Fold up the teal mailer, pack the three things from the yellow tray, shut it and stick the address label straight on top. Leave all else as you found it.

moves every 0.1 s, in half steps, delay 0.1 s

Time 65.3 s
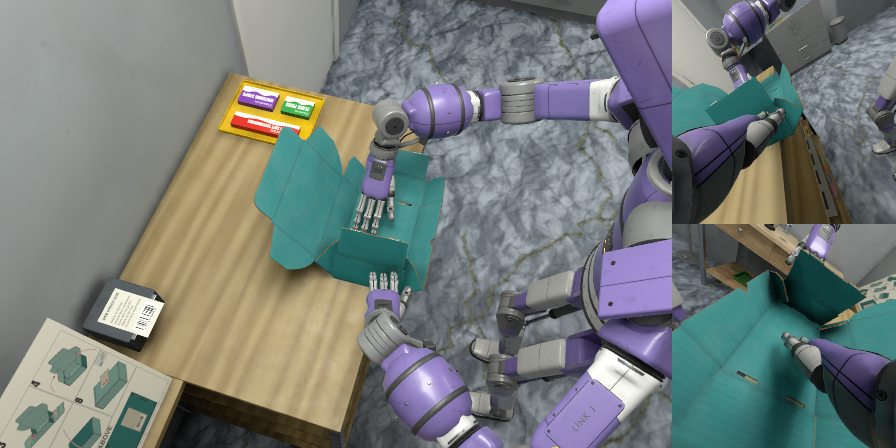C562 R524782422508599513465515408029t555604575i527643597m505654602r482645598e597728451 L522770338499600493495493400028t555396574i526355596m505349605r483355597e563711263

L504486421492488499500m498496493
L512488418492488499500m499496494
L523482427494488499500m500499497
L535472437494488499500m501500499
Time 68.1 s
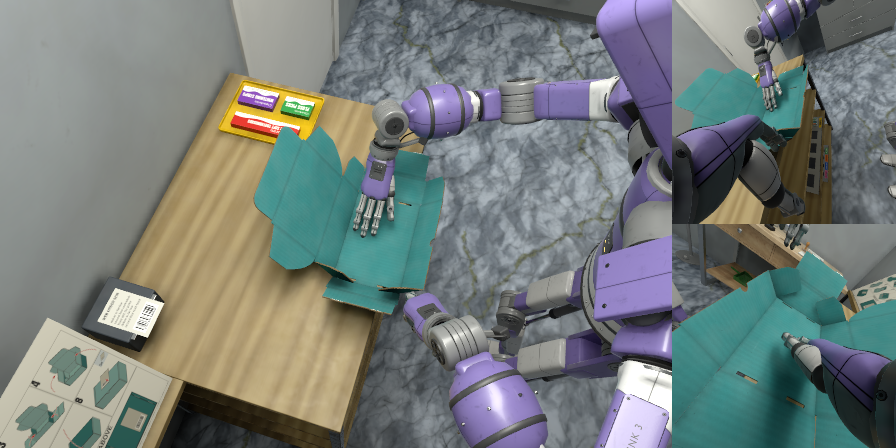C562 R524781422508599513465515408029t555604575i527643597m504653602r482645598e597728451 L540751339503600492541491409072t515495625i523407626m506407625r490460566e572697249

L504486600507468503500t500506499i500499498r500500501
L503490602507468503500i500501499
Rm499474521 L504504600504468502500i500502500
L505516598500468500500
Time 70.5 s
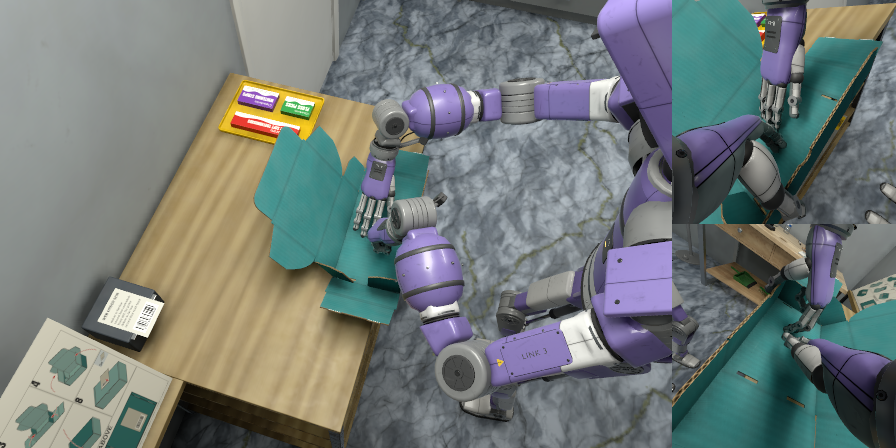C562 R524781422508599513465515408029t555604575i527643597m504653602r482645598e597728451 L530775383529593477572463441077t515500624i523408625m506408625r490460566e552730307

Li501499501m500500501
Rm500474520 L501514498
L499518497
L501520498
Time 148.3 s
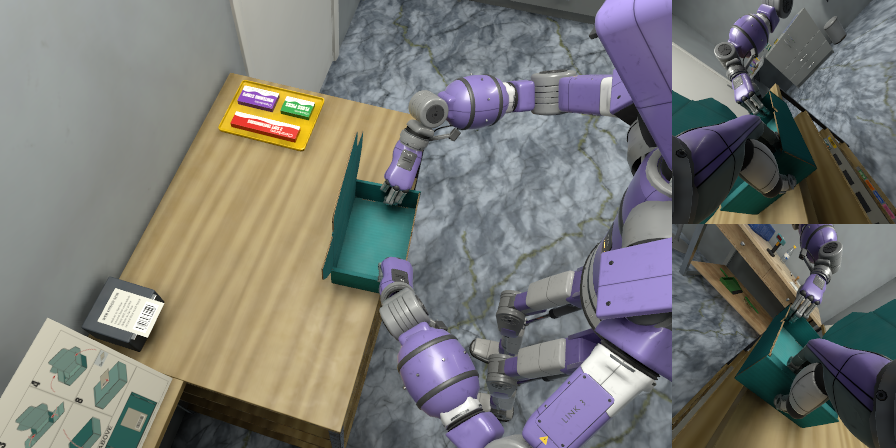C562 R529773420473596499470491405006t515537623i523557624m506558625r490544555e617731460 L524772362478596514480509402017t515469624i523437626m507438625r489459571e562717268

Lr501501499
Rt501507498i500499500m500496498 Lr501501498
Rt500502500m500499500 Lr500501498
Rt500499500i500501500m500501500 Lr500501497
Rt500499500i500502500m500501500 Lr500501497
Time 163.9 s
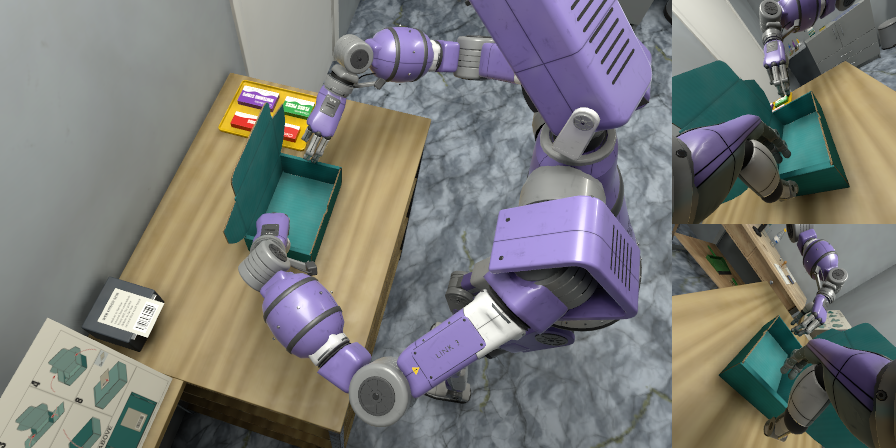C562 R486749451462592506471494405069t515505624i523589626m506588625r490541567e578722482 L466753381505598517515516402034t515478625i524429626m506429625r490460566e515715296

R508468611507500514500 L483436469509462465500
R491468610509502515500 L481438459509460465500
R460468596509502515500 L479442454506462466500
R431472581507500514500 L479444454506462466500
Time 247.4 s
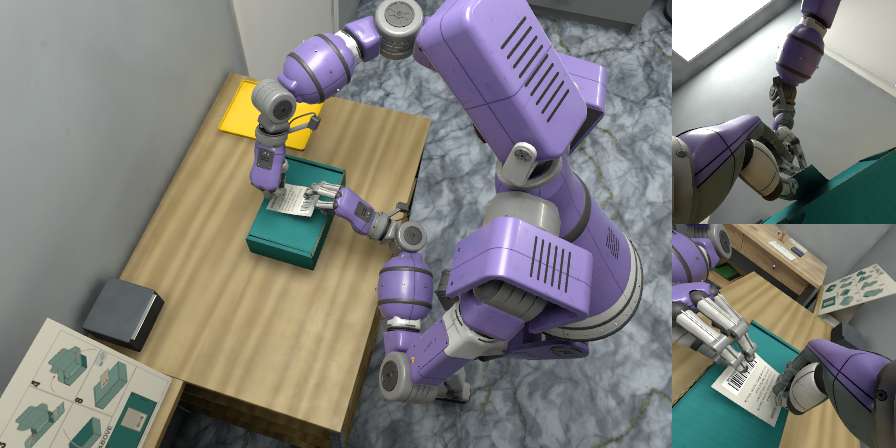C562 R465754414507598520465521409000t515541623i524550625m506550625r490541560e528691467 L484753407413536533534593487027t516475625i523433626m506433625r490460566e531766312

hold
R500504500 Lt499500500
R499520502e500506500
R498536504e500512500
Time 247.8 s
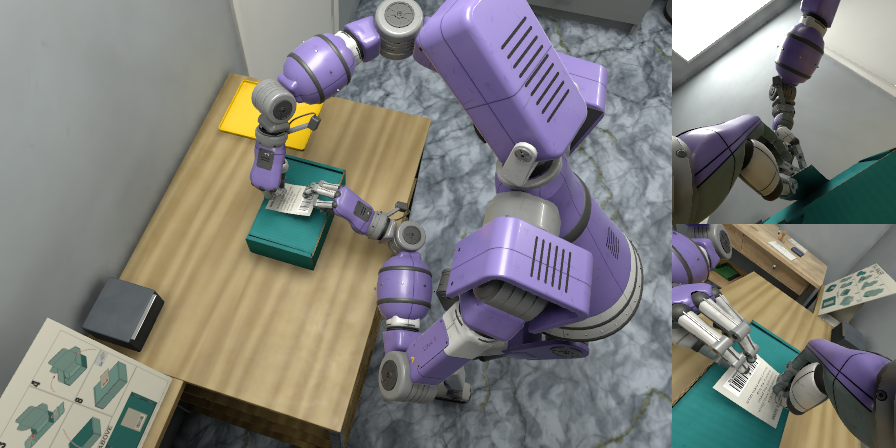C562 R465755414507598520465521409000t515541623i524550625m506550625r490541560e528692467 L484753407413536533534593487027t515475625i523433626m506433625r490460566e531766312

R498538504
R499532502 Lt500500499
R499526502
R500524500
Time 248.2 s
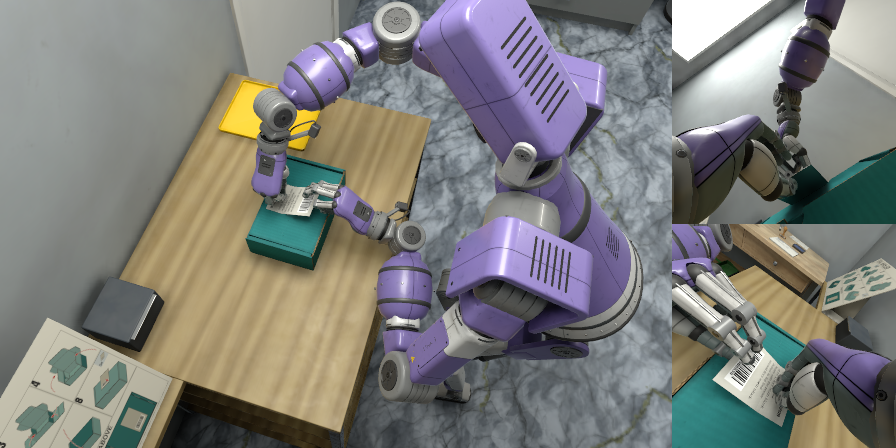C562 R465761414507598519465520409000t514540623i523548624m506550625r490541560e528695467 L484754407412536533534593487027t515475624i523433626m506433625r490460566e531766312

R500522504
Rt500504499 L500500500
R501520507t500504499
hold
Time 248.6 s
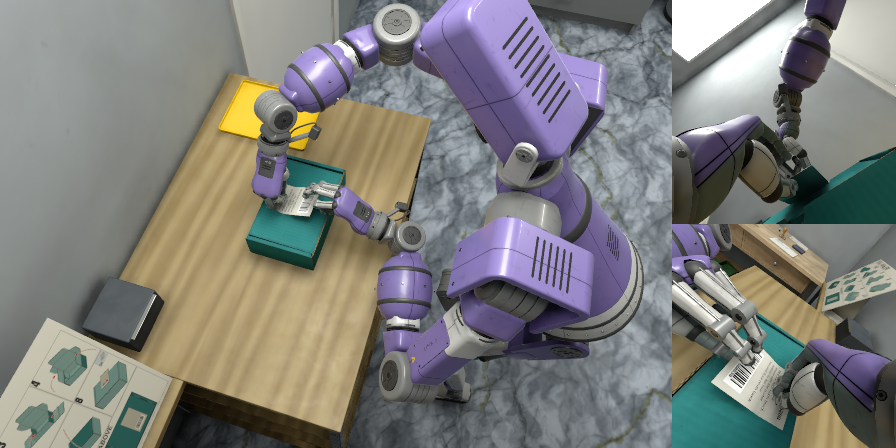C562 R465762414507598519465520408000t514539624i523546623m506548624r490541560e528695467 L484754407412536533533593488028t515476624i523433626m506433625r490460566e531766312

Lt499499500
hold
Rm500501501
Rt500504499 Lt499499500
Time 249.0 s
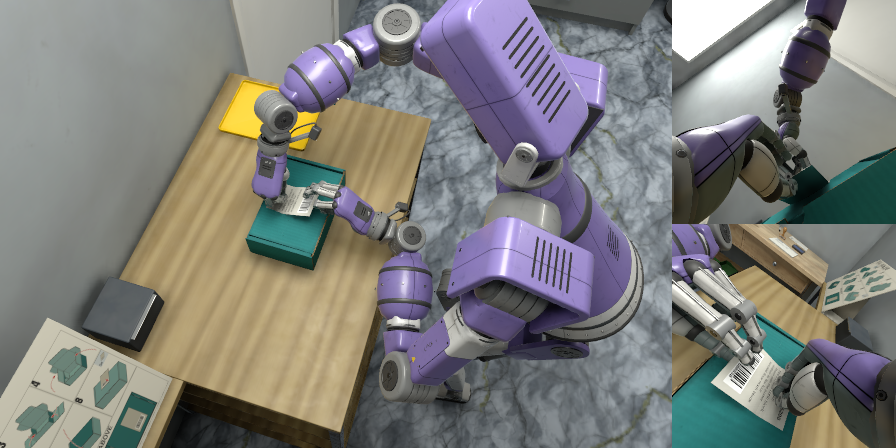C562 R465762414507598519465520408000t514539624i523546623m506548624r490541560e528695467 L484753407412536533533593488027t515475624i523433626m506433625r490460566e531766312

L500500500
Ri501503502 L503500499t500499500
L508502497
L512502497
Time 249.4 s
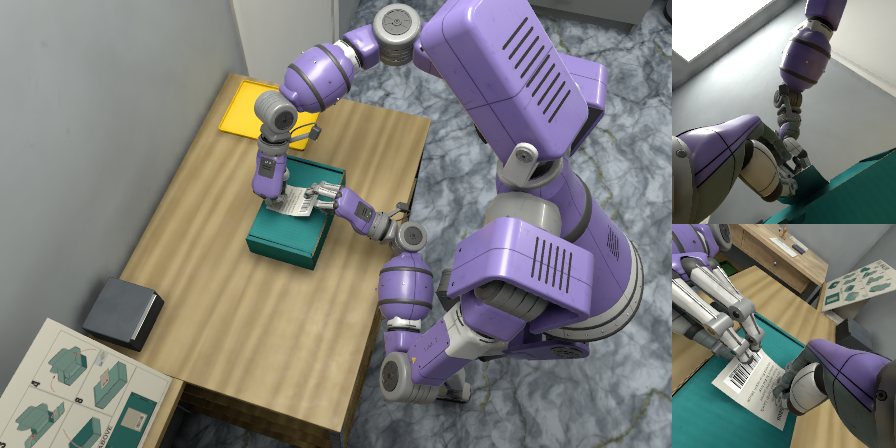C562 R465762414507598519465520408000t513538624i522545624m506548624r490541560e528695467 L485753406412536533533593487026t515474624i523433626m506433625r490460566e531766312

Ri502504501 L512502497t500499500
Rt500504499i502505501 L512502497
R501520507 L511502496
hold
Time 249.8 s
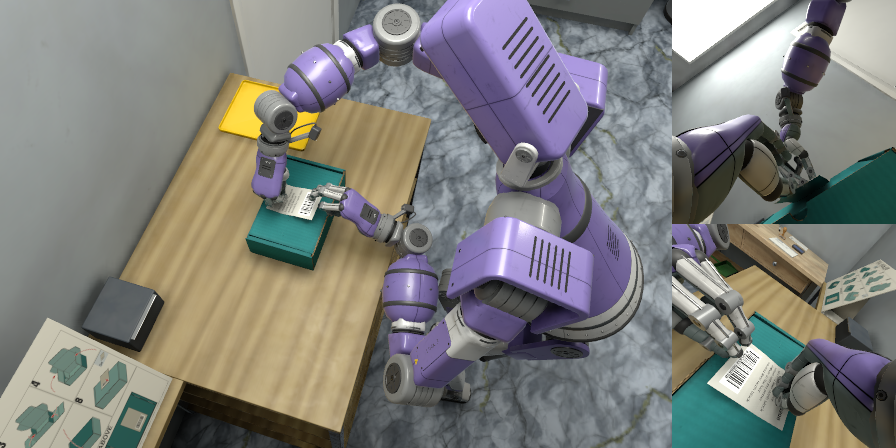C562 R465762414507598519465520408000t513539624i523546623m506547623r490541560e528695467 L488754405412536533534593487025t515474624i523433626m506433625r490460566e533766311

hold
L499502502
hold
R501516507t502516493i499498499m499496498r500500501 L499498497
R504506506t504529485i497492496m499490494r501500500 L501488468499502497500e495482463
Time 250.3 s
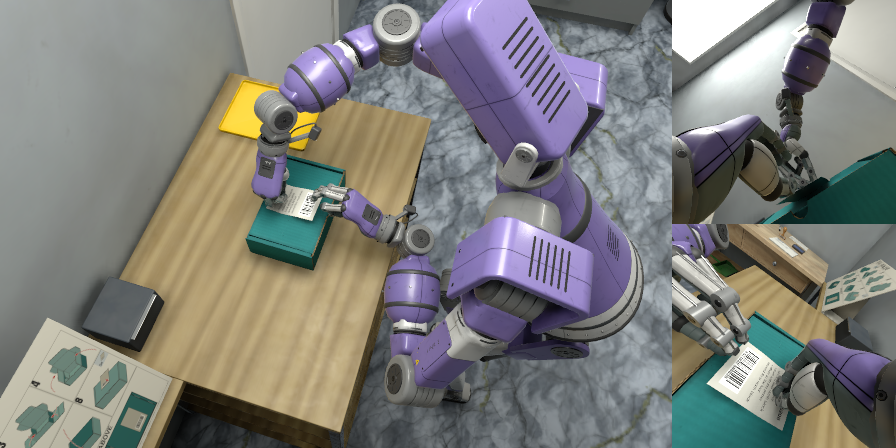C562 R465762414507598519465520408000t513539624i523546623m506547623r490541560e528695467 L488754405412536533533593487025t515474624i523433626m506433625r490460566e533766310

R507494505t505535480i496488494m499486491r500501498 L501478435497504492500e493464427
R507482503t505532482 L490478415497506492500e492448405
R508474497t505531483i496486493r500501497 L474484410497506492500e493434398
R518480493 L466490413497504492500e493424403
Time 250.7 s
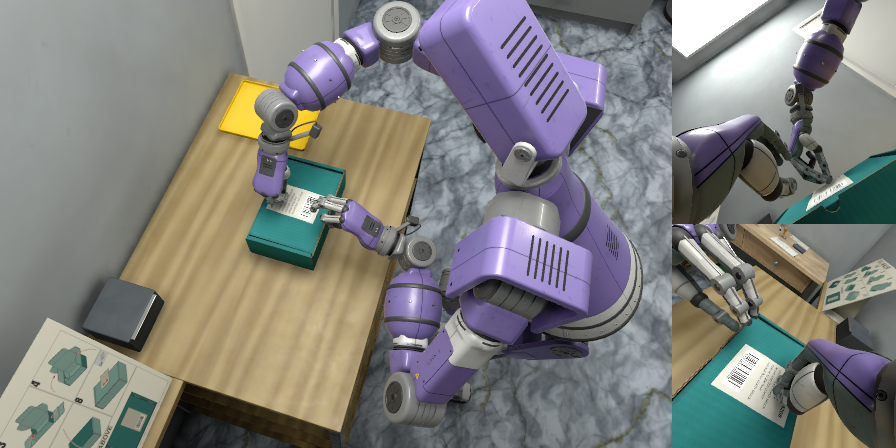C562 R466759414507598520465521409000t514545622i523547624m506548624r490542558e528693468 L487750392415540535537592485025t515474624i523433626m506433625r490460566e532757293

R526492492t505530483r500501498 L461488415497504492500e495412408
R522512494 L452482426497504492500e491410422
R510524498t504523488i497489495m498489494r500501498 L438474438495504491500
R500530500t503515493i498493497m499493497r500501498 L427466457495504491500
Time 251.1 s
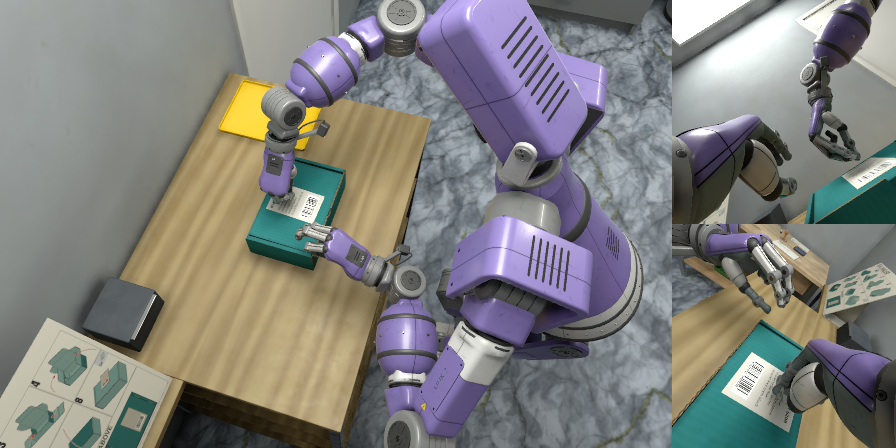C562 R470760413507598520465521409000t516545622i525547624m507548624r490544556e530693470 L477747374420547537543588481025t515474624i523433626m506433625r490460566e530738276

R498526499t501506497i498498500m498498499r500501498 L421460471497504492500
R500518500t500498500i498503501m498501501r500501498 L418458479497504492500
R499512502t501498499i500504501m500502501r500499501 L421460480497504492500
R501492503t502500499r500498503e502488501 L449474486
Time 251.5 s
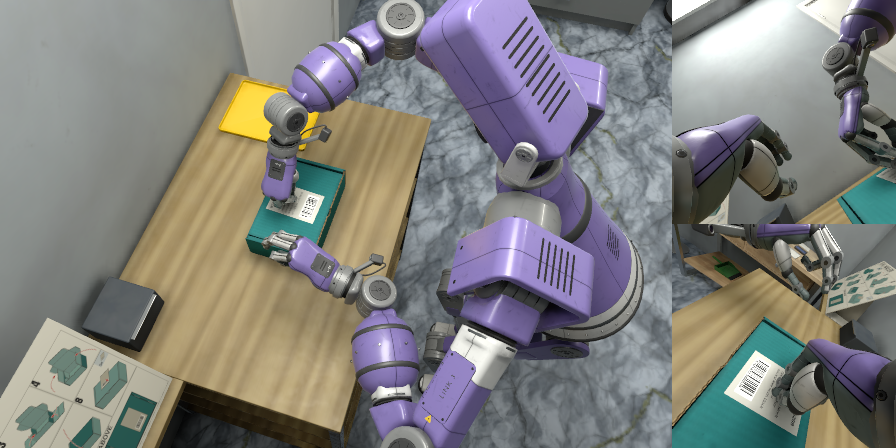C562 R470762412507598519465520409000t514540623i523545624m505548624r490544554e530694469 L463739369423552538546586477025t515474624i523433626m506433625r490460566e527726272

R509472500i502506502r500498504e505476504
R530470491r500499504e513474515
R546490485e514482517 L502500501
R533508490r500500502
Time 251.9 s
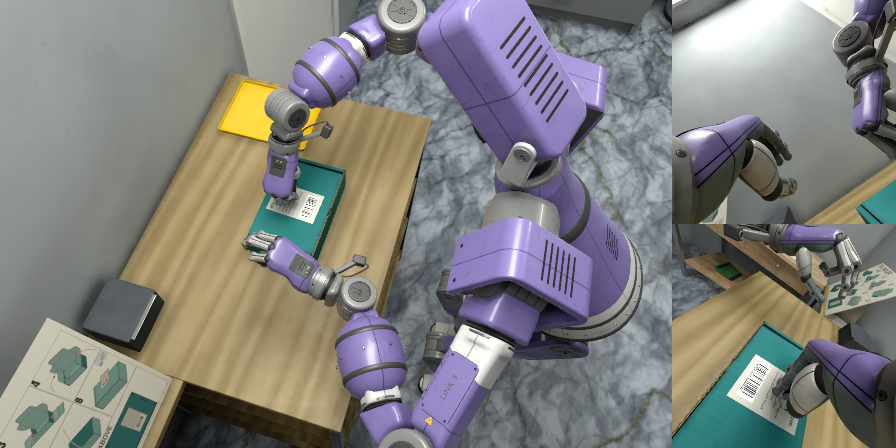C562 R475758411507598520465521409000t515540622i524548625m505550625r490542559e532689472 L458737368424553538547585477025t515474624i523433626m506433625r490460566e526725271

R511524496
R500530500i501502500
R500530500t501502500
R500518500
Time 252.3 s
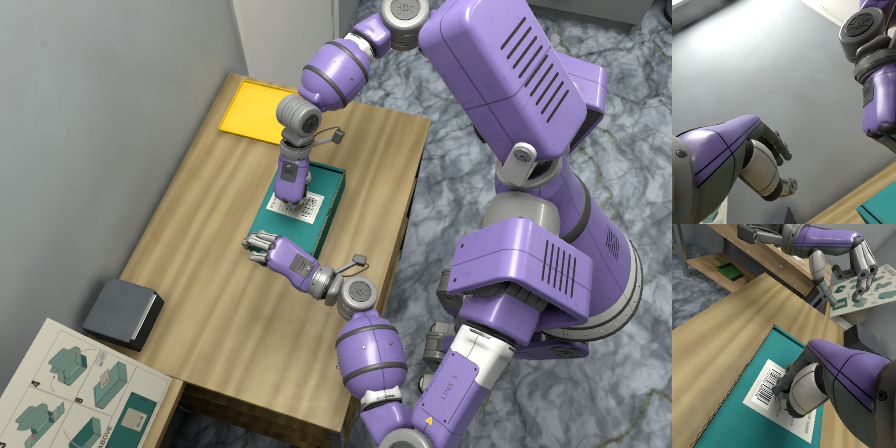C562 R477762410507598519465520409000t514539623i524546624m505549624r490542560e532691472 L458737368424553538547585477025t515474624i523433626m506433625r490460566e526725271

R501514503m500501501
R503504503m500501501
R505492502
R508480501
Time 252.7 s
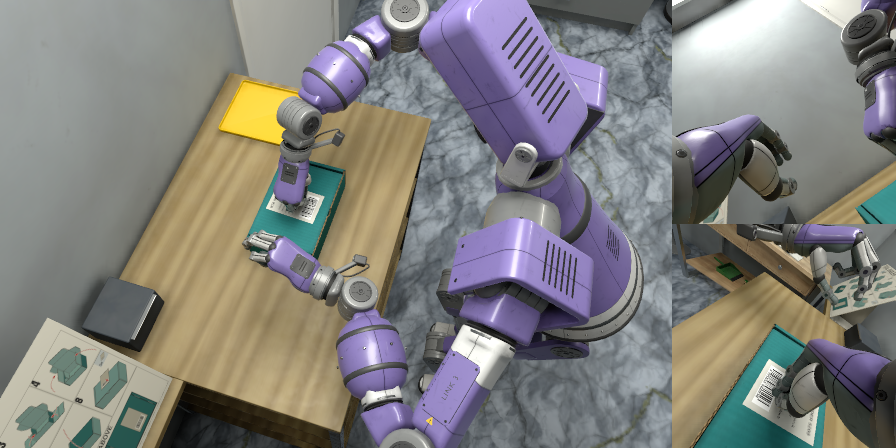C562 R477762410507598519465521409000t514539623i524547624m505549625r490542560e532691472 L458737368424553538547585477025t515474624i523433626m506433625r490460566e526725271

R510472498
R526480492
R539494487m500499499e511480509
R530512491
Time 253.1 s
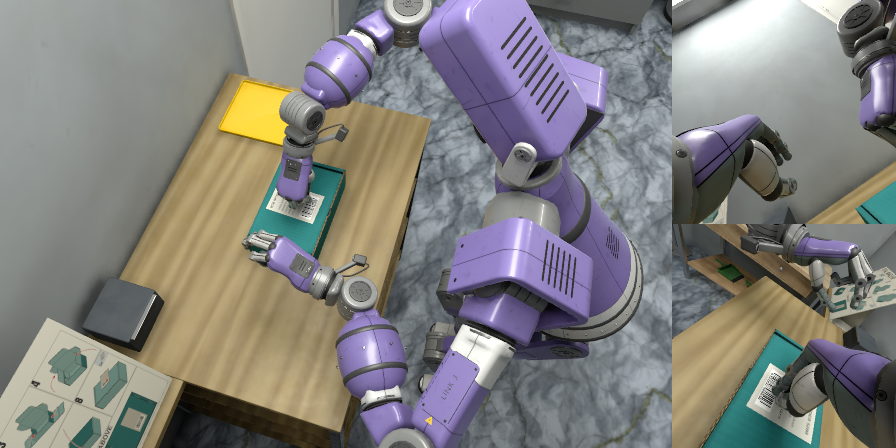C562 R482758409507598520465521409000t514540623i524547625m505549625r490542560e534688474 L458737368424553538547585477025t515474624i523433626m506433625r490460566e526725271

R512524497
R502534501m501499500
R498528499
R498518499
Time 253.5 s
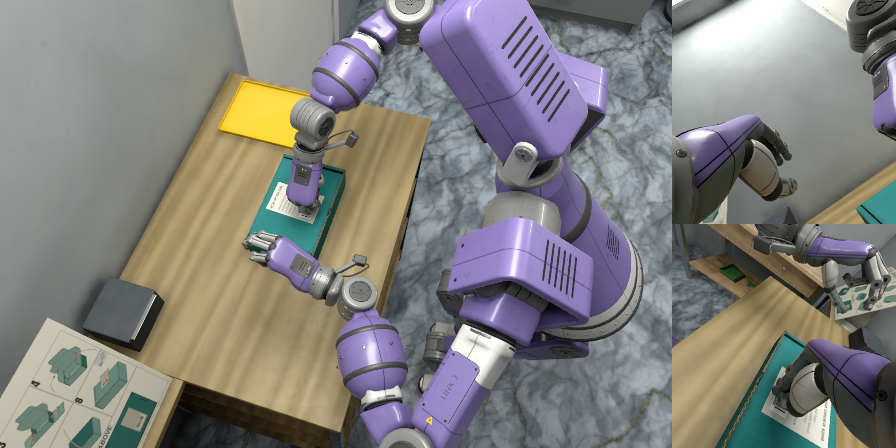C562 R483762408507598519465521409000t514539623i524546624m506548624r490542560e534690474 L458737368424553538547585477025t515474624i523433626m506433625r490460566e526725271

hold
hold
hold
hold
Rt501503499
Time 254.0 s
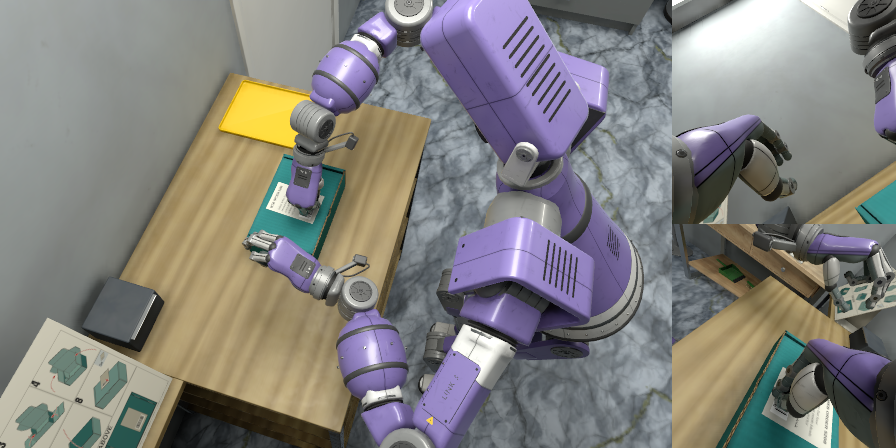C562 R483762408507598519465520409000t514538623i523545624m506547624r490542560e534690474 L458737368424553538547585477025t515474624i523433626m506433625r490460566e526725271

hold
Ri502506502 L497502501
hold
Rm500502501 L497504501
L497502501
hold
Rt501503499
R499494508t501500499i504509502m500504501r500499501
R498460514t501491500i504518503m500513502r500499503
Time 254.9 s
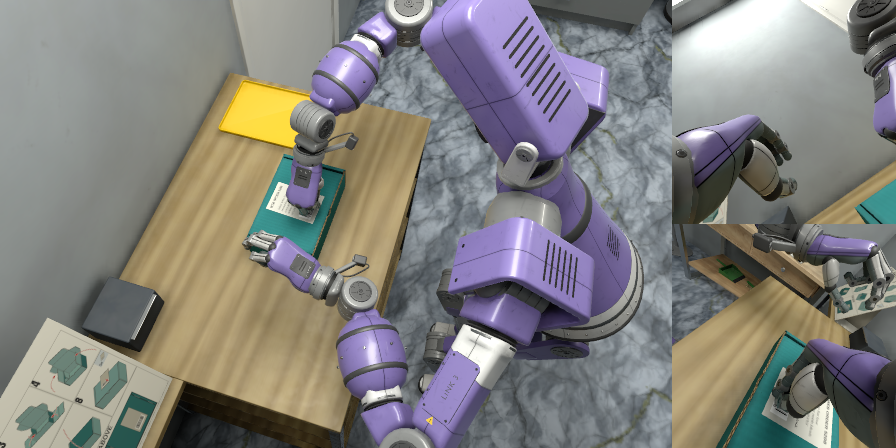C562 R483762408507598519465521409000t514538623i524547625m506549624r490542560e534690474 L458737368424553538547585477025t515474624i523433626m506433625r490460566e526725271

R498434530t500481501i503525503m500518502r500499505e522466519
R499430552t500480501i501523501m500518500r500499505
R499448572t500488500i500516499m500515500
R495464585t500495500i498506498
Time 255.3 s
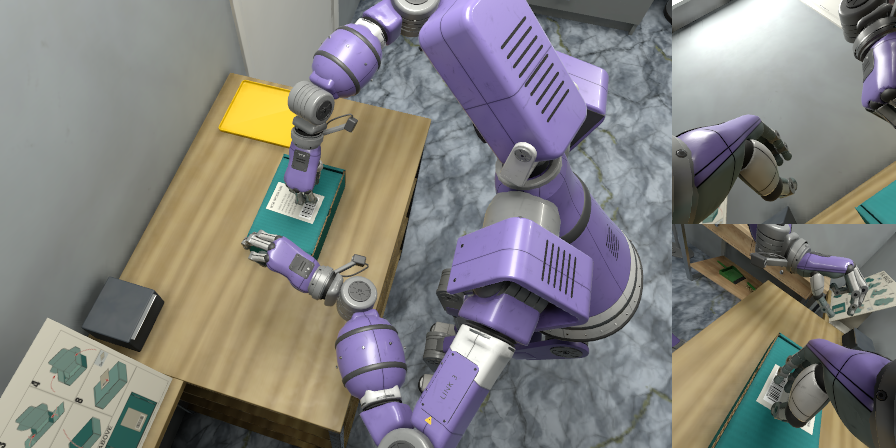C562 R483749418507598519465521409038t515519624i527574627m506570625r490540566e540685480 L458737368424553538547585477025t515474624i523433626m506433625r490460566e526725271

R493474591t500499500
R494476592e536498531
R494476592t500501501i499500500e534494526
R494476592
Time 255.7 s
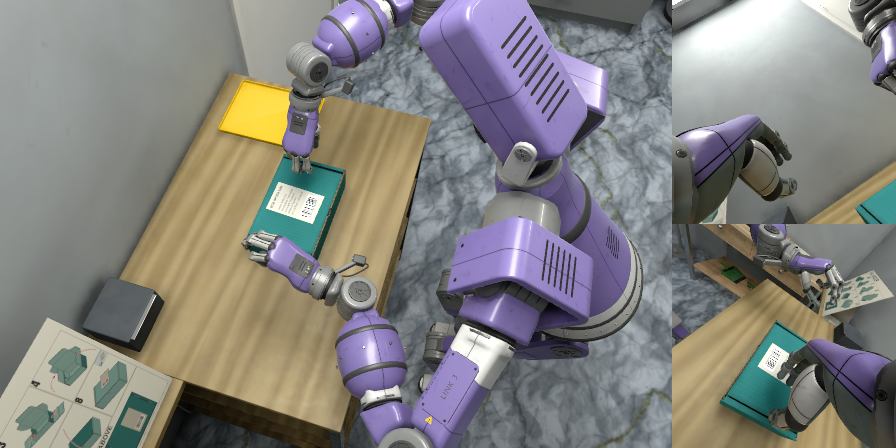C562 R482745434507598519465520409042t515517624i525575625m506574626r490540566e547685487 L458737368424553538547585477025t515474624i523433626m506433625r490460566e526725271

R495482570
R499494537t500501500i499499500
hold
hold
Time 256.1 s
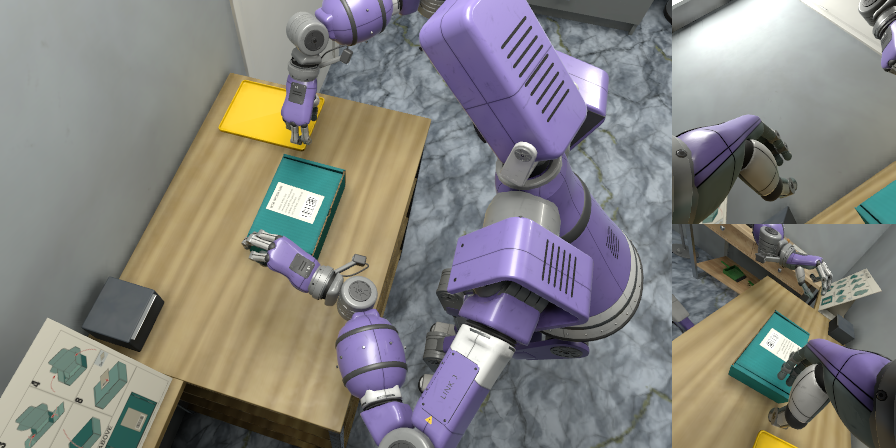C562 R481742446507598519465521409041t515519624i524575626m506574626r490540566e550685489 L458737368424553538547585477025t515474624i523433626m506433625r490460566e526725271

hold
hold
hold
hold
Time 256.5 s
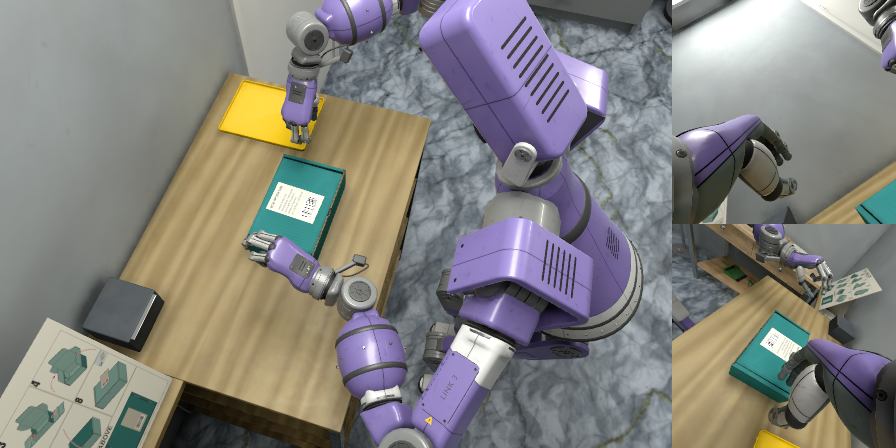C562 R481742446507598519465521409041t515519624i523575626m506574626r490540566e550685489 L458737368424553538547585477025t515474624i523433626m506433625r490460566e526725271

hold
hold
hold
hold
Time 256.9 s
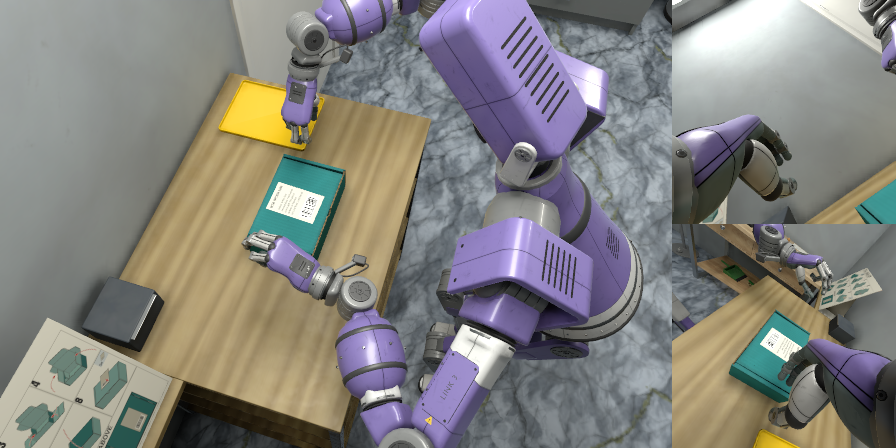C562 R481742446507598520465521409041t515519624i523575626m506574626r490540566e550685489 L458737368424553538547585477025t515474624i523433626m506433625r490460566e526725271

hold
hold
hold
hold
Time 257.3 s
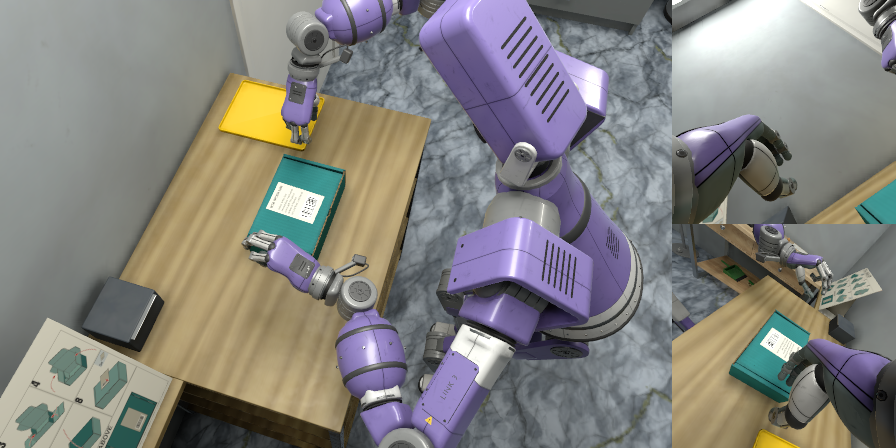C562 R481742446507598520465521409041t515519624i523575626m506574626r490540566e550685489 L458737368424553538547585477025t515474624i523433626m506433625r490460566e526725271

done
